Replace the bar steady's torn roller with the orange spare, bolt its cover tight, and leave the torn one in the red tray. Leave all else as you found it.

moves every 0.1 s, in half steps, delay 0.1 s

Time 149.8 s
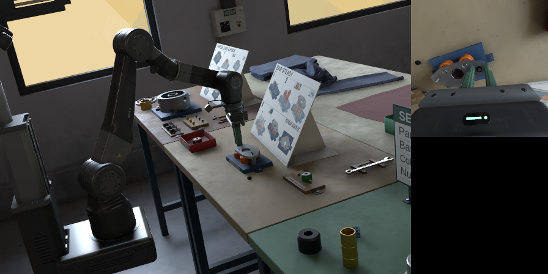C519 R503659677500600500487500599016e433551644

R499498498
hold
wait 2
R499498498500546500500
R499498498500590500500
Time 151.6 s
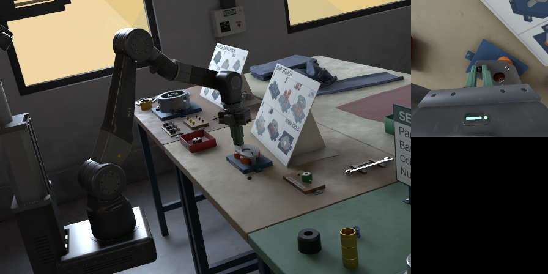C519 R503660677500600500574500433012e433550644

R499498498502608499500
R499498498500608500500
R499498498500608500500
R499498498500608500500
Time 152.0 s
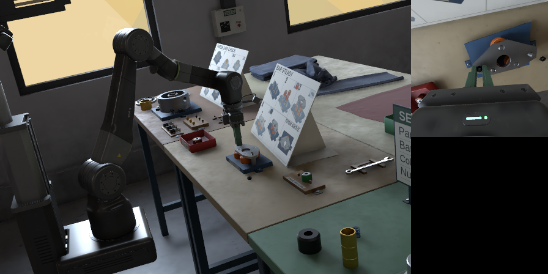C519 R503660677500600500503500400012e433551644

R499498498500608500500
R499498498500610500500
R499498498499610498500
R499498498499608498500
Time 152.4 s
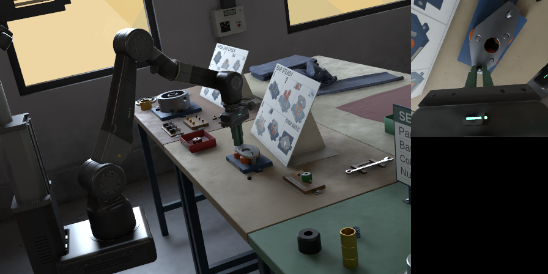C519 R503660677499600500429499429012e433551644

R499498498501608497500
R499498498502608499500
R499498498500608500500
R499498498500600500510
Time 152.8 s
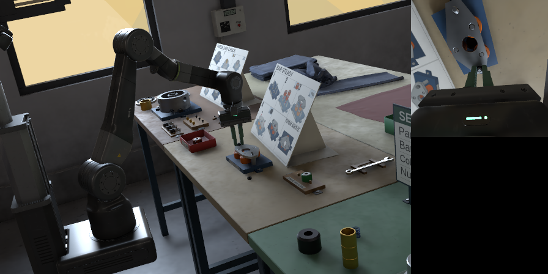C519 R503660677499600500401499512012e433551644

R499498498500564500500
hold
hold
hold
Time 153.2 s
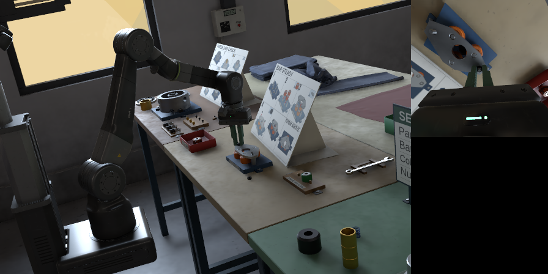C519 R503660677499600500408499539022e433551644

hold
R497498499499492498500
R497498499499456498500
R497498499500416500500
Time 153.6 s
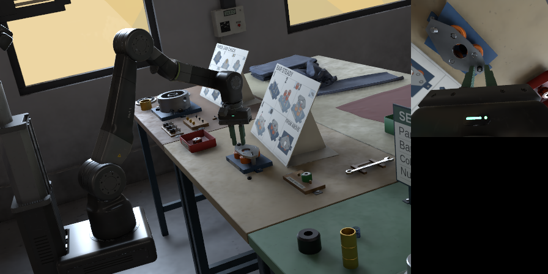C519 R503660677500600499406500533022e433551644

R498500496501396502500
R498500496500392500500
R499498498500392500500
R497498499500392500500
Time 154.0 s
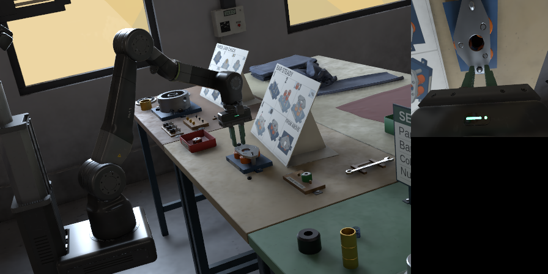C519 R503660677500600499413500450022e433551644

R499498498500392500500
R499498498500392500500
R499498498500392500500
R497498499500392500500
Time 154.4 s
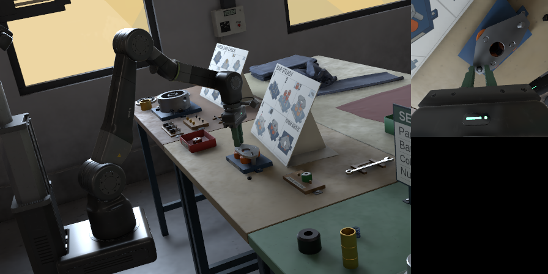C519 R504660677500600500476500403022e433551644

R497498499500392500500
R497498499500392500500
R499500498500392500500
R499498498500392500500
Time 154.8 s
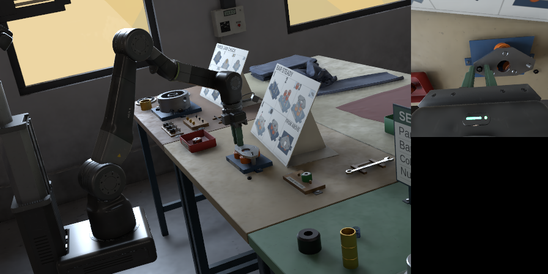C519 R503660677500600500544500410022e433550644

R499498498500392500500
R497498499500392500500
R497498499500390500500
R499498498500390500500
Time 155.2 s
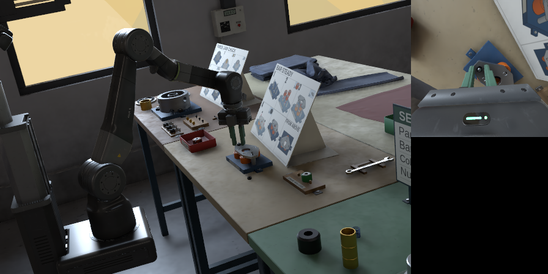C519 R503660677500600500595500470022e433550644

R499498498500392500500
R499500498500392500500
R497500499500392500500
R496498497500392500500
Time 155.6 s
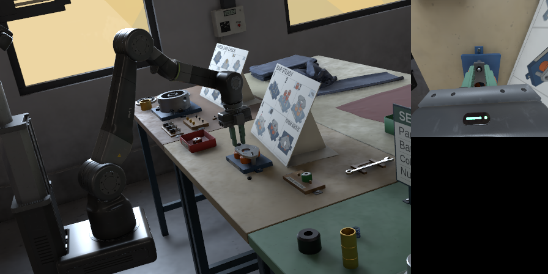C519 R504660677500600500587500549022e433551644

R496498497500392500500
R499498498502392499500
R499498498502392499500
R499498498500400500500
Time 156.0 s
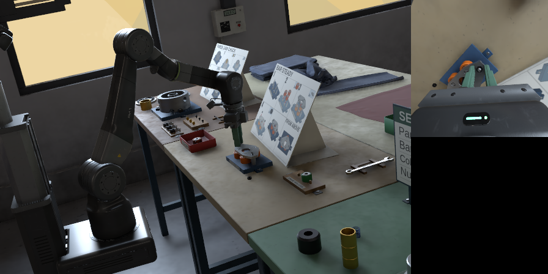C519 R503660677500600500526500597022e433551644

R497498499499436498500
hold
hold
R499498498500500500478
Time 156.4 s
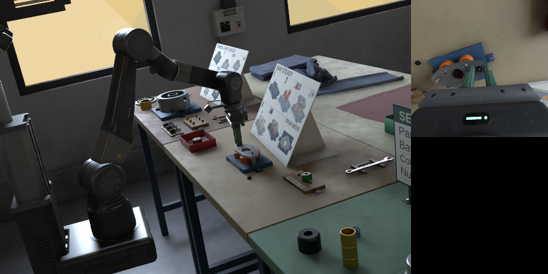C519 R503660677500600500488500599022e433550644

hold
hold
hold
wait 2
R499498498500544500500
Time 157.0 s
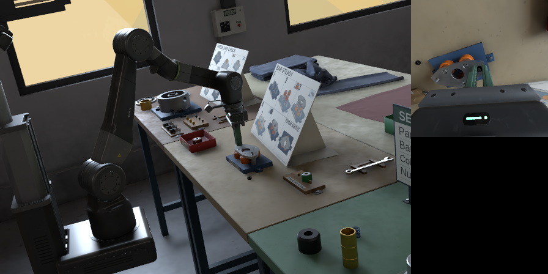C519 R503660677500600500487500599012e433551644

R499498498500588500500
R499500498502604499500
R497500499502606499500
R497500499500606500500
